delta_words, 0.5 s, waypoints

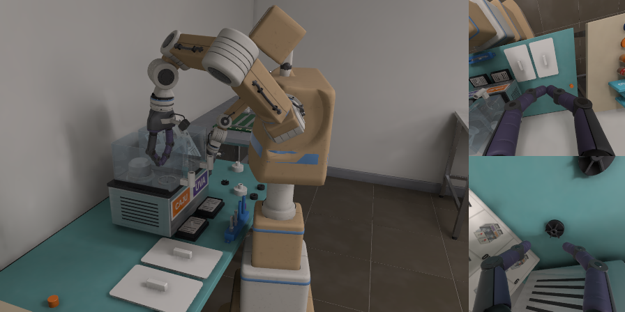R -147 799 1758, -37 92 10, 51 29 -81, 52, tips 0 -35 146, 0 34 147. L -189 394 944, -8 100 4, -50 0 -86, 0, tips 0 7 145, 0 -7 147. Base. Camera 868, 1 37 93, 100 -3 0

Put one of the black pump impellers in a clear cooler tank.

R left 1 down 1 near 1 tipaway 7 ccw 36 tipright 14 open 1t500500501i500500500 L right 0 open 1t500497499i500503498 B500500500
